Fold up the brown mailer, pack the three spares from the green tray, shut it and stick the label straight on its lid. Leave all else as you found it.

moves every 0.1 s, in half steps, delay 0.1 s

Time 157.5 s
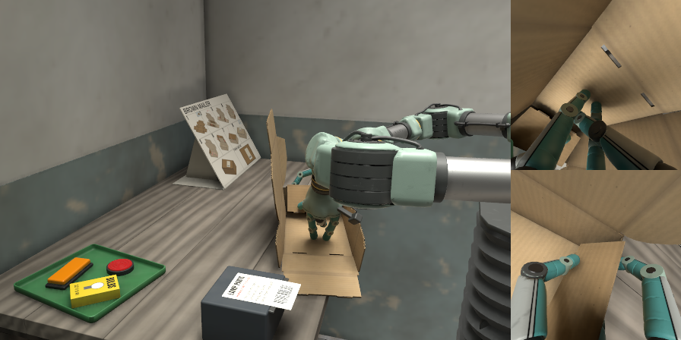C517 R534608524429570507509500600049t500464646i526519645m478519645e637557554 L540613479503594533468532411029t500467630i512488655m485492656e540546390

Li516501502
L504520498
R502506496t500501500i501497500m499497500e498510498 Le501512510
Re498514500 Le501516508
hold
Re498520500 Le503522508
Re498522500 Le502524506
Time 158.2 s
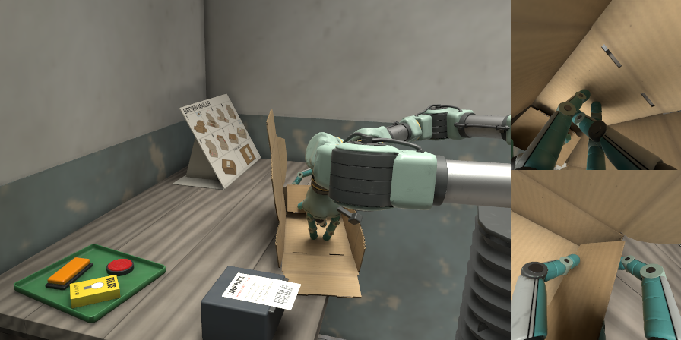C517 R534608525429570506509500600049t500464646i526518645m478519645e637558554 L540613479503594533468532411029t500467630i512488655m485492656e540547390

Re498528500 Le502528506
Re498528500 Li515501503e502530506
Re498528500 Le503530508
Re498528500 Li515502503e503530508
Ri500498500e498528500 Le503530508
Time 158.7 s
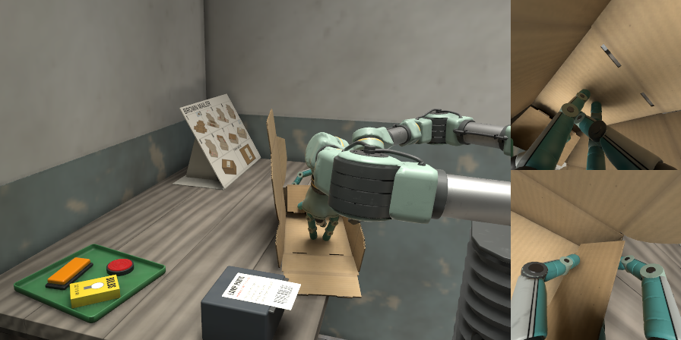C517 R534608525429570506509500600048t500464646i526518645m478519645e637562555 L540613479503594533469532411029t500467630i512488655m485492656e540550389

Re498526498 Li514502502e505526508
Re498526498 Li512504501e505528508
Rt500501500m499497499e498526498 Li511504501e505528510
Re498524498 Li513503502e503528510
R500506496e498520498 L502522498i517500502e503522510
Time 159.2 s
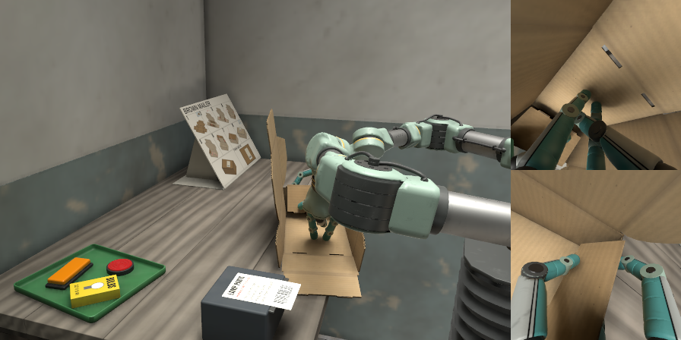C517 R534608525429570506509500600048t500464646i526518645m478519645e637566555 L540613479503594533469532411028t500467630i511488655m485492656e541554389

Le501518510
Rt500502500m499497500 Li517500502
Li516501503
Ri499497500 Li515502503
hold
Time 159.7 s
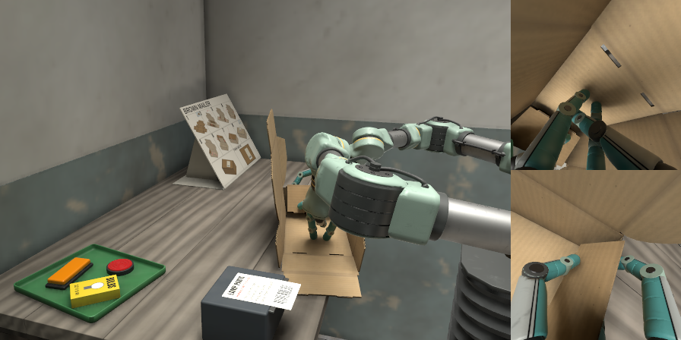C517 R534608525429570506509500600048t500465646i526518645m477519644e637567555 L540613479503594533468532411030t500467630i513488655m485492656e541556389

Rt500501500 Li517501502
R501508494m499497501 Li518500502
Ri500498500
R508500495
R518490497
R530484498
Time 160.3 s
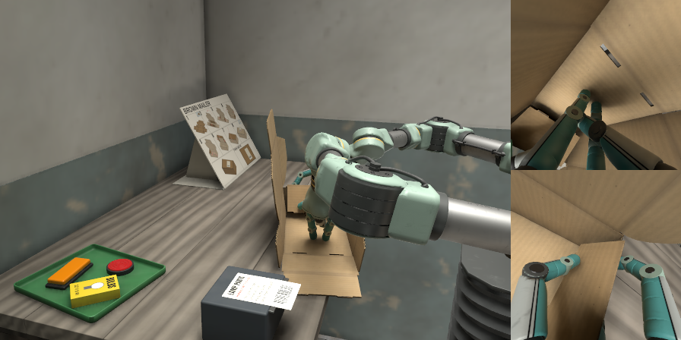C517 R534608525429570506509500600048t500465646i526518646m478519645e637567555 L540613479503594533469532411029t500467630i512488656m485492656e541556389

R540480497502502504500m500497500 Li518500502
R546480494502500506500 Li518500502
R550488494503500508500m501497499 Li517501501
R548498494501500512500i499496499 Li518501501
R542504495501500516500m501497498 Li519500501
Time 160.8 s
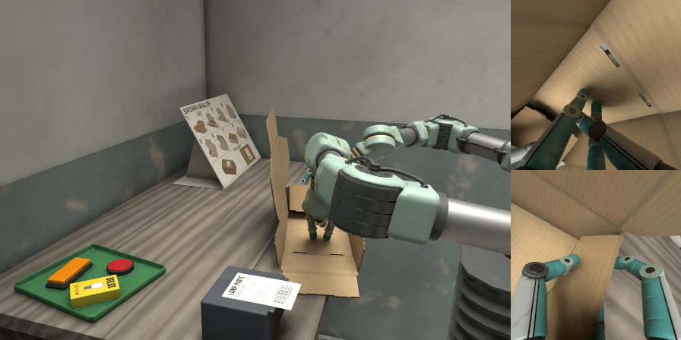C517 R541605524427568507510500600049t500465646i526519646m477518646e643566558 L540613479503594533469532411031t500467630i514487656m485492656e541556389

R528512496502500520500t500501499 Li516502501
R512516497502500522500 Li519500502
R502516496502500520500i498497499m500498500 Li520499502
Ri497497498m499499500 Li514503502
Rt500501500 Li513503503
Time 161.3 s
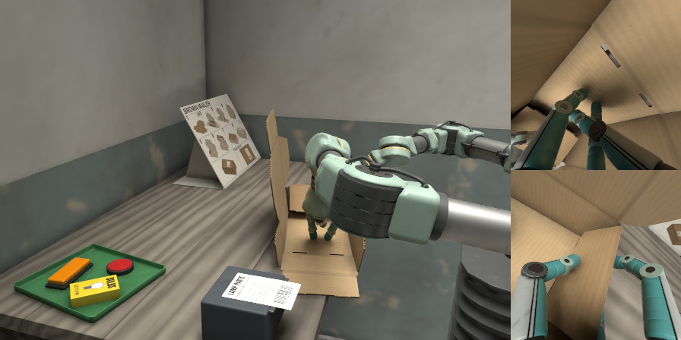C517 R546606524418557508510500600047t500465646i527518646m479517644e650572561 L540613479503594533469532411032t500467630i515486655m485492656e541556389

Rm498499501
R500506498i497498499 Li513503503
Ri496498499
Li514503501
R496506498 Li513503501
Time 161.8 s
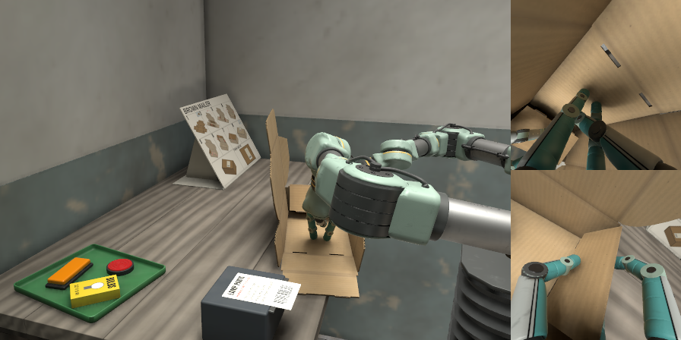C517 R545606524417555508510500600048t500466646i526518645m478518645e651573561 L540613479503594533468532411030t500467630i514487656m485492656e541556389

R492506499t500500501i497497499m498498501 Li511504501
R490506499 Li514502501
R488506501 Li515502501
R500498498500500500500 L500498498500500500500
Ri499497500m500499500 Li516501501
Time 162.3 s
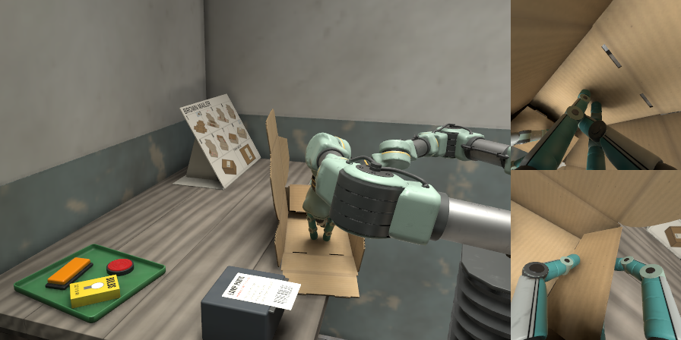C517 R545606524417555508510500600048t500465646i524518645m477518645e650574560 L540613479503594533468532411029t500467630i512488656m485492656e541556389

R504498498i500497500 Li516501501
Rt500501499 L502500498i508503500
Ri500498500m501499499 Li512499500
Li507501499
Ri501498500 Li511497499
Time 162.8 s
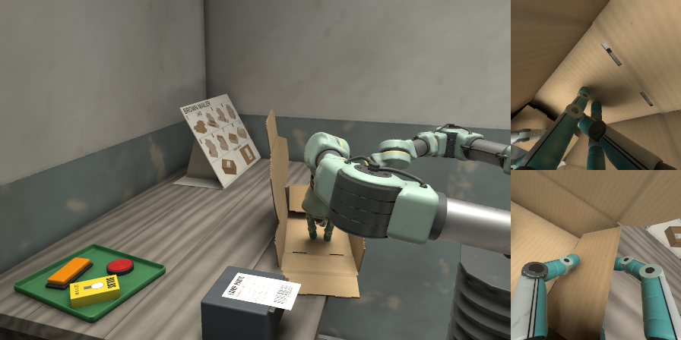C517 R545606524417555508510500600048t500464646i524518645m477518645e650573561 L540613479503594533469532411030t500467630i516490656m485492656e541556389

Rm501499499 Li508498499
Rt500502499i501498500 L502504496i510496499
R500498498i501498501 L502508498i507497500
R498498500m501499500 L504510498i505497500
R496498500t500503500 Li503498501
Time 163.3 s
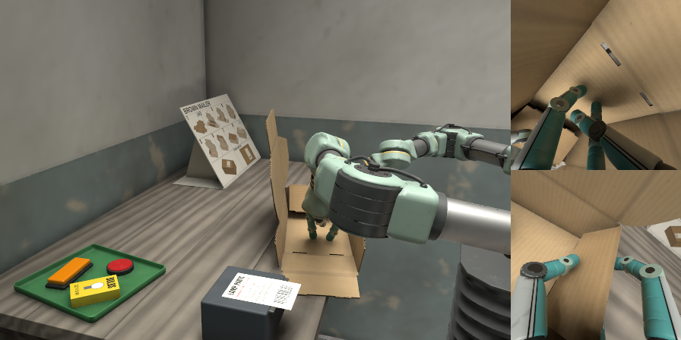C517 R545606524417555508510500600048t500464646i525518645m477518645e650573561 L540613479503594533469532411035t500467630i522487654m485492656e541556389

R492498503502500498500 L502508498i501498502
R490498503i502499500 Li501498502
R490498503502502498500 Li500498502
hold
R498498500 Li500499501
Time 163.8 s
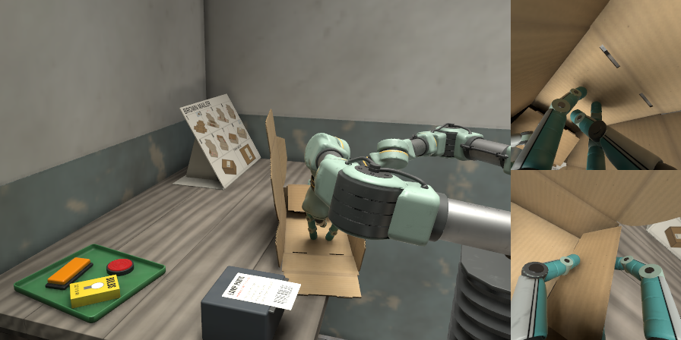C517 R543606524417556508510500599048t500465646i525518646m478518645e649573560 L540613479503594533469533411033t500467630i519486655m485492656e541556389

Li500499501
R500498500500500500500
Rm501500500 Li500499501
Li500500501
hold
R502498502500496500500 L500516500i499500500
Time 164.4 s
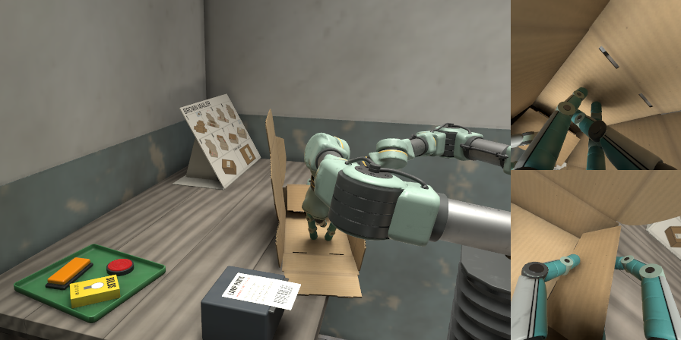C517 R543606525418556509510500599048t500465646i526518646m478519645e649573560 L540613479504594533469533411032t500467630i516486656m485492656e541556389

R506498503500492500500 L502524500i497501500
R508498505500488500500 L502526500
R509498507500488500500m499500500 Li497502499
Ri500499499 Li497503499
hold
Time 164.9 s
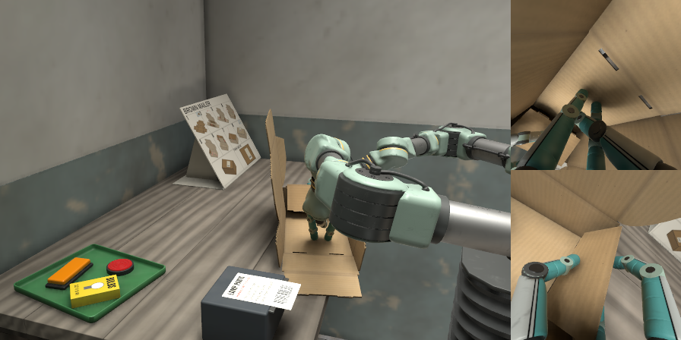C517 R544606525417556504504500600048t500465646i527518646m478519645e652573561 L541613478504594534469534411031t500467630i514485656m485492656e541557388

R498500502i499500499 Li499503500
R494500502i499501500 Li498504499
R490500503t500503499 Li498505499
R488500503 Li497505499
R486500503 Li498505499
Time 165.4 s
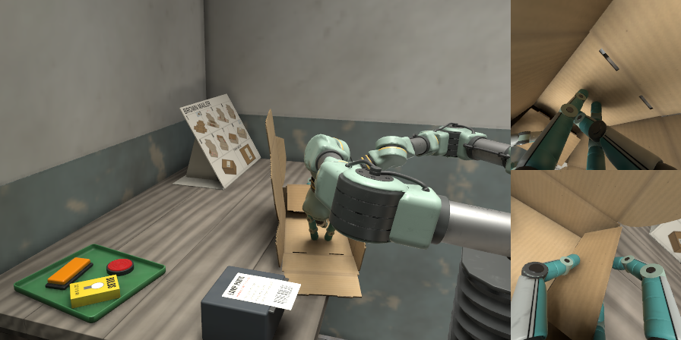C517 R544606525417556503503500600048t500465646i526518645m477519645e652573561 L541613478505594534469534411031t500467630i514485656m485492656e541557388

R486500503
R488500503 Li500504499
Li499505499
Li498506499
Li498507499
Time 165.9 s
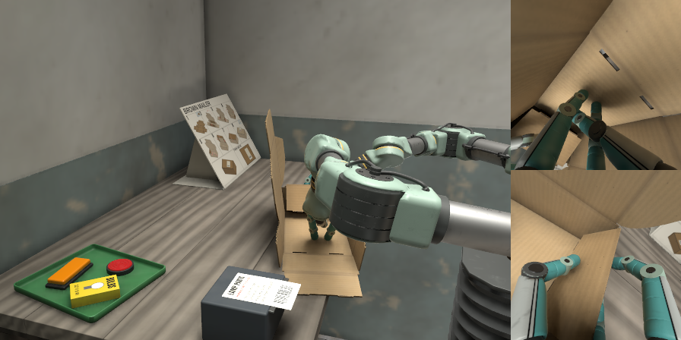C517 R542606526417556502503500600048t500465646i526518645m477519645e650573561 L541613479505594534469534411031t500467630i513485656m485492656e541557388

hold
Li498508499
Rt500502500 L496516500
L496496500i498509499
L496476498
Rt500502500 L493454493498500504500
R502500498502500500500 L490436471504506506500
R504498496 L474432434513516511500i500497500
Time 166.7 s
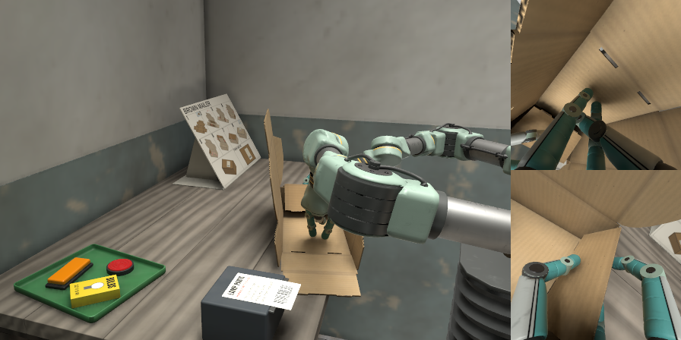C517 R541606526417556502503500600048t500466646i526518645m477519645e650573561 L539610479504594533469533411027t500467630i512494655m485492656e541555389

Rt500501500 L457438399521526516500i501494501
L448446378526532522500
L445452368528534524500
L445456368528536526500
L441458370529536530500
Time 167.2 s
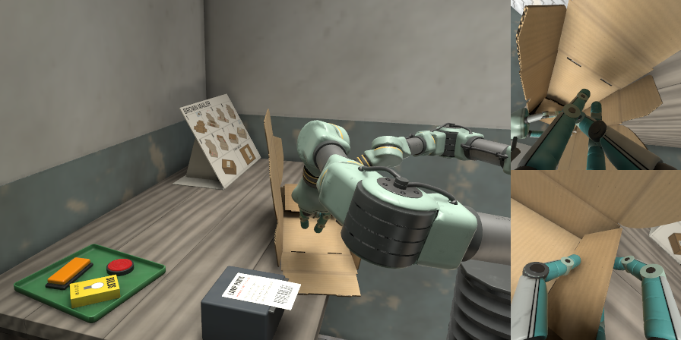C517 R541606526417556503503500600047t500466646i526519645m477519645e650573561 L530598458499588547448540424029t500467630i513488656m485492656e542553365

Rt500500499 L432456381531538534500
L417452401535540539500
Rt500499500 L404450432536542543500
Ri500499500 L391452471536538545500
L385458516529532540500
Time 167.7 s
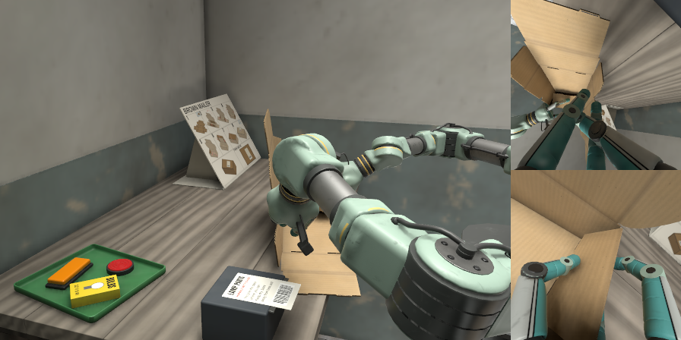C517 R541606526417556503503500600048t500465646i526519645m477519645e650573561 L514589438495574567421538452029t500467630i513488656m485492656e548560338

L397466541521522530500
L433478540512512519500
Ri500498500
L495494506i501499500
hold
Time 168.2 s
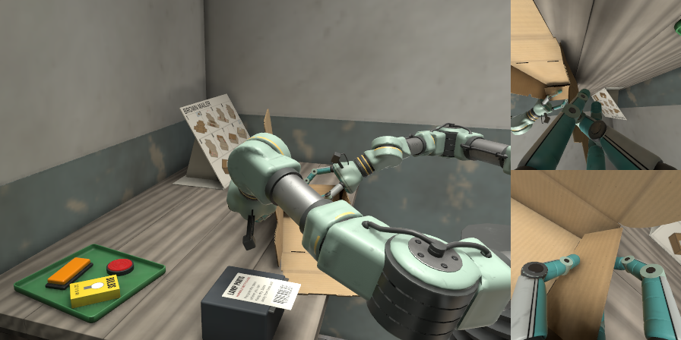C517 R541606526417556503503500600048t500465646i526519645m477519645e650573561 L498583443492564576410528467029t500467630i513488656m485492656e545563345

Li500500499
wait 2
Li501500500
hold
L502498502
Rt500501500
Ri500498500
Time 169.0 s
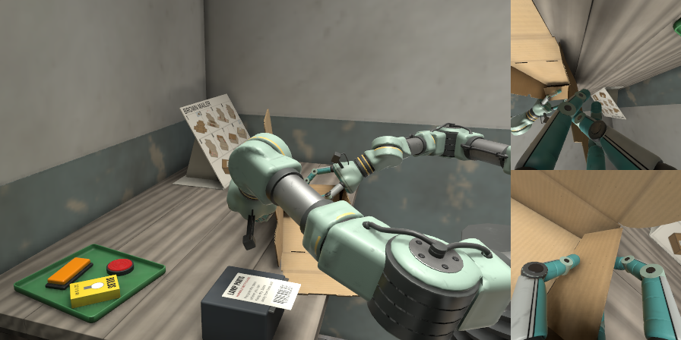C517 R541606526417556503503500600049t500464646i526519645m477519645e650573561 L498583443492564576410528467029t500467630i513488655m485492656e545563345

hold
hold
R502500500 Le500494502
Ri499498500
Re496494498 L502498500e498486502
Re496490498 Le498486500
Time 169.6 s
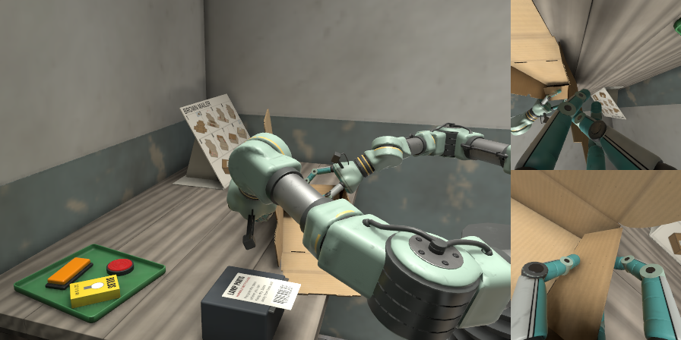C517 R541606526417556503503500600048t500465646i526518646m477519645e650573561 L498583444492564576410528467029t500467630i513488655m485492656e545562345

Re496484498 Le498480500
Re496484498 L504498498e498478498
Re496486496 Le498482500
R502498500
Re496490496 L502496500e498488504
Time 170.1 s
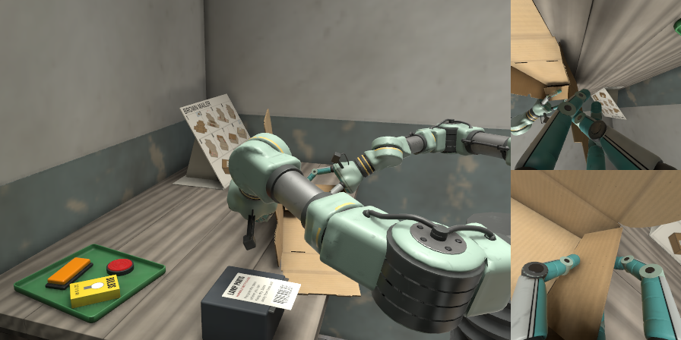C517 R541606526417556503503500600048t500465646i526518646m477519645e650570561 L498583444492564576410528467029t500467630i513488655m485492656e545559344

hold
hold
hold
hold
Ri499498499
hold
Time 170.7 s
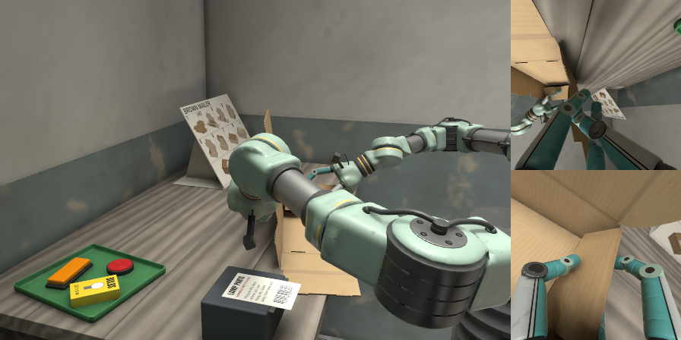C517 R541606526417556503503500600048t500465646i526518645m477519645e651569560 L498583444492564576410528467029t500467630i513488655m485492656e545557343

hold
R502498498 L504498498 B500500499
R500498494 L503498494 B501501498
R499498492500498500500 L507498489500498500500 B502502495
R497498488500496500500 L507496483500496500500 B503503493
R497496484i499499500 L510498479 B504503491
R496496480500494500500 L512496471500494500500 B505504489
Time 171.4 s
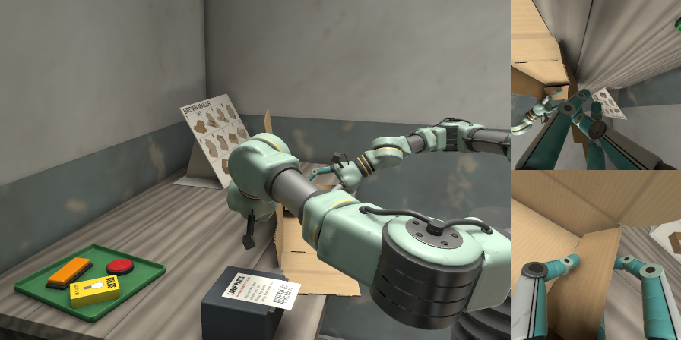C517 R541606526417556503503500600048t500465646i526518645m477519645e651569560 L498583444492564576410528467029t500467630i513488655m485492656e544557343

R494496478500494500500 L515498469500494500500 B505505486
R494498474500492500500 L515498463500492500500 B506505484
R494498470500492500500 L519498458500492500500 B507506483
R493498468500490502500t500502500 L520496454500492500500 B508507481
R491498467500490500500 L522496452500490500500 B508507479
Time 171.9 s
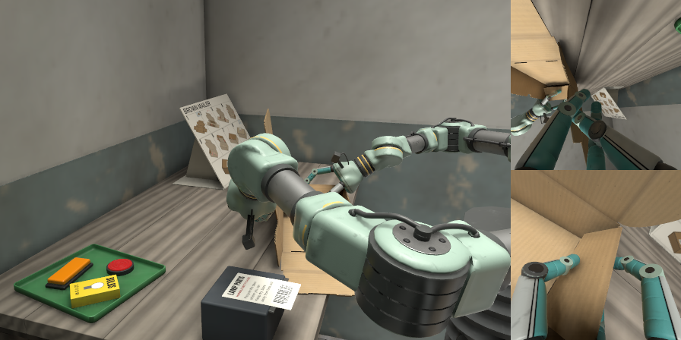C517 R541606526417556503504500600048t500464646i525518645m477519645e651569559 L498583444492564576410528467029t500467630i513488655m485492656e540557340

R491498463502490500500 L522496446500490500500 B509507478
R491498461502488500500 L523496444500488500500 B510508477
R491498461500488500500 L525498442500490500500 B510509476
R489498459500488500500 L525498440500488498500 B510509475
R488498457500488500500 L527498438500488500500 B510509475
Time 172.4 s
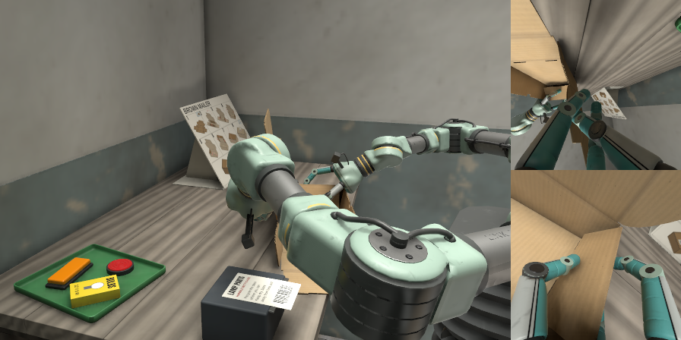C517 R541606526417556503504500600048t500465646i525518645m477519645e652569557 L497583445492564576410528467029t500467630i513488655m485492656e533558337

R488498455500488502500i500500499 L529496437500488500500 B511509474
R488498455500486502500 L529498437500488500500 B511509474
R490498455500486500500 L527498438500488500500 B511509473
R490498457500486500500i500499500 L527498438500488500500 B511509474
R490498457500488500500 L527496438500488500500 B510509474
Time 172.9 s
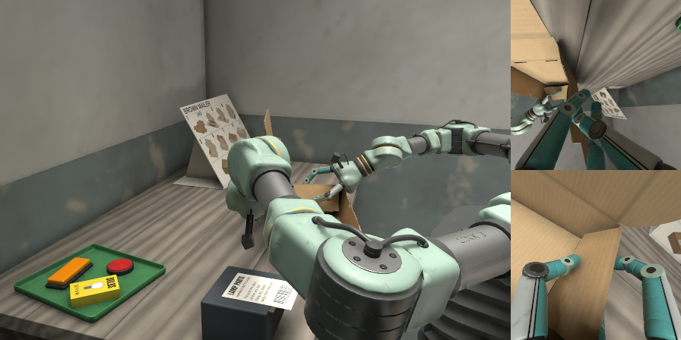C517 R541606526417556503504500600048t500465646i525518645m477519645e653570555 L497583445492564577410528467029t500467630i513488655m485492656e527558334

R491498459500488500500t500501499i500499501 L527496438500488500500 B510509475
R491498459500488500500 L527496440498488500500 B510509475
R491498459500488500500 L525498442498488500500 B510508477
R491498463500490500500i500499500 L524498448498490500500 B509507478
R493498464500490500500t500501500e482494498 L522498450500490500500 B508507480
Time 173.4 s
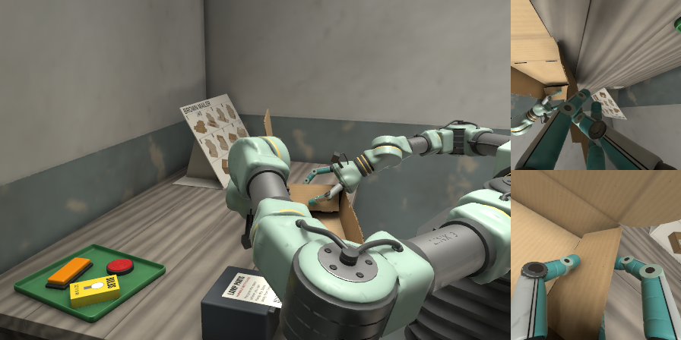C517 R541606526417556503504500600048t500465646i525518646m477519645e654570553 L497583444492564576410528467029t500467630i513488655m485492656e521559333

R493498466500490500500 L522496454500492500500 B508507481
R493498468500490500500 L518496456500492500500 B507506483
R494498472500492500500 L517496460500492500500 B506505484
R496498476500492502500 L517496466 B505505486
R498498480 L516496471500494500500 B505505488
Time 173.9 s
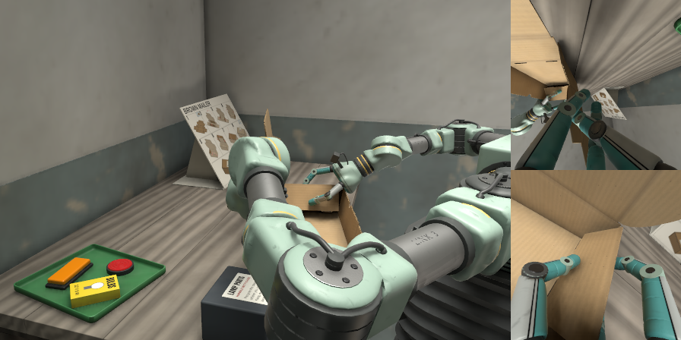C517 R541606526417556503504500600048t500465646i526519646m477519645e655569552 L498583444492564576410528467029t500467630i513488655m485492656e517560332

R499498482502494500500 L512498475 B504504491
R497498486 L508498481500496500500 B503502493
R499498490t500500501i500498500 L507498487 B502501496
Rt500500501 L507496493500498500500
Rt500499500
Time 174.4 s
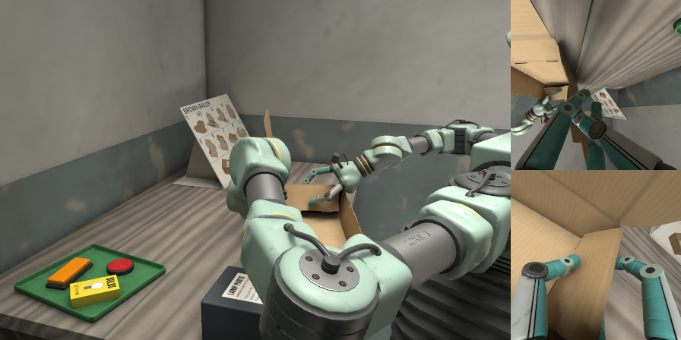C517 R541606526417556503503499600048t500465646i526519646m477519645e655569552 L498583444492564576410528467029t500467630i513488655m485492656e516560331

Rt500500499
hold
hold
Ri500497499
hold
Rt500501500
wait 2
L494506547508510481500
Ri500498500 L484516596517518460500
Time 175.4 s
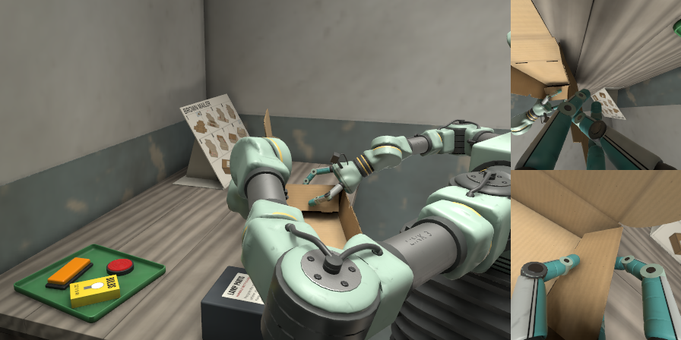C517 R541606526418556503503500600048t500464646i526518645m477519645e654569552 L498583443492564576410528466029t500467630i513488655m485492656e516560331

L479528638521526444500
L482534650519526442500
L493538651518524446500
Rt500502500 L502540650514522451500
L510544650510520457500
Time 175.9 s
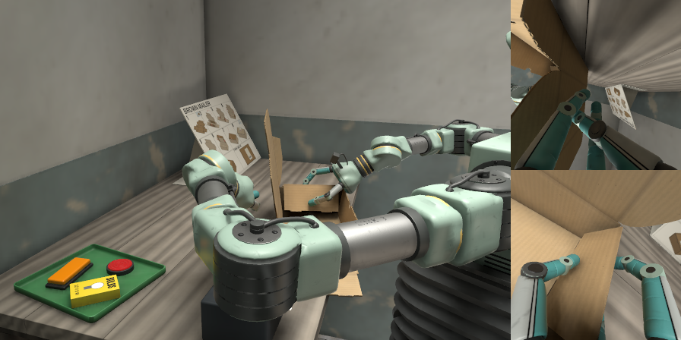C517 R541606526418557503503500600048t500464646i526518645m477519645e654569552 L495590471527551582423562487029t500467630i513488655m485492656e502562352

L516544649507520461500
L520544647503518466500
L522540639501516470500
L526530618500512478500
L530520594
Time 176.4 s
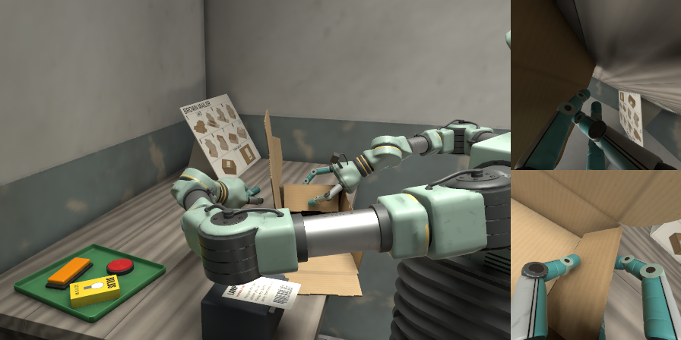C517 R541606526418557503503500600048t500465646i526518645m477519645e654569552 L499599501550538578441581499029t500467630i513488655m485492656e494572385

Ri499499500 L532512576498504494500
L532510568498502496500
L532510566498502496500
L529508562498502496500
L522504544
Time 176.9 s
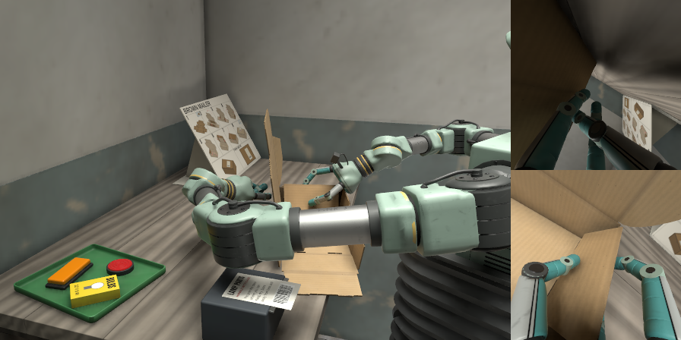C517 R541606526418556503503499600048t500465646i526518645m477519645e654569552 L505602517555536576446584499029t500467630i513488655m485492656e495576404

L512500525
hold
L502498500500500500500
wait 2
Ri499498500
hold
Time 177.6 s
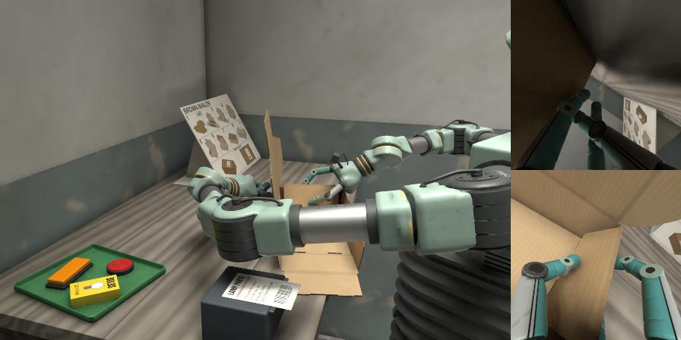C517 R541606526417556503503500600048t500465646i526518646m477519645e654569552 L507603521556536575447585499029t500467630i513488655m485492656e496577410

hold
R504496498
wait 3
R506496501 L512496497
R508494505498500502500 L520496496
L522496496
L518496499
R500496500 L514496499
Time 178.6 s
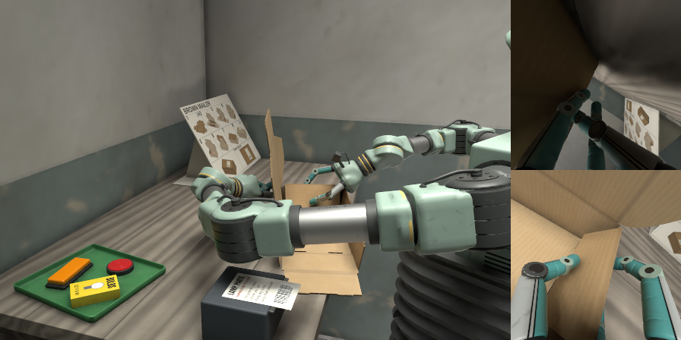C517 R542606526417556502503500600048t500465646i525518646m477519645e656569552 L509603521556536575447585499029t500467630i513488655m485492656e496577409

R494498499i501499500 L512496499
R492498499 L512496497
R492498499i501499499 L512496497
R492496499 L514496499i500499501
R492496499 L514496499
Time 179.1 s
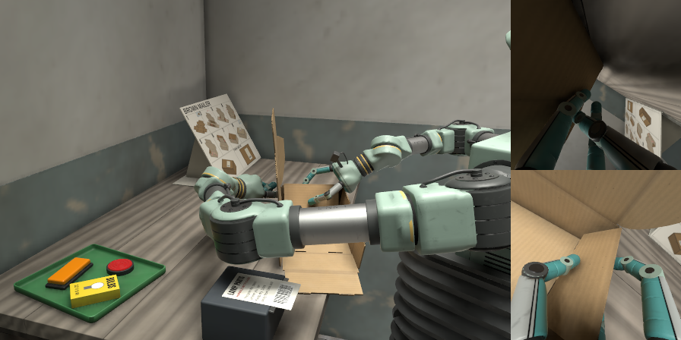C517 R541606527417556502503501600048t500465646i525518645m477519645e655569552 L511602521556536575447585499029t500467630i512489655m485492656e496577408

R490496499i502499500 L514496499
R490498499 L512496499i501498500
Li501498500
L508496499
Li505495502
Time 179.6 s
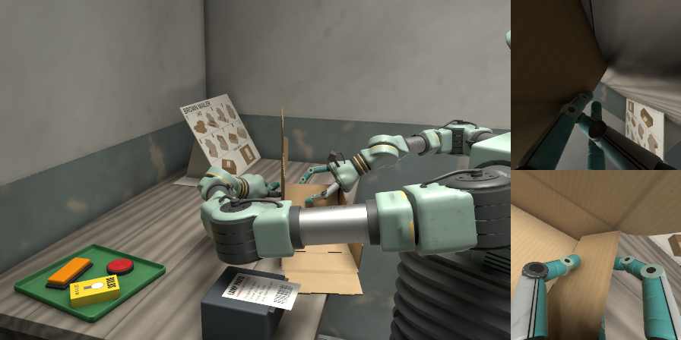C517 R539606527417556502503500600048t500465646i525519645m477519645e653569551 L513602521556536575447585499026t500467630i508491654m485492656e496577407

Ri502498501 Li506494502
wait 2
R500500500t500501500 L504496500500500500500i507494502
R498500500t500501500 Li508493502
R496502500t500500499 L504496500500498500500i509492502
R494502500t500500499i500499500 Li509492502
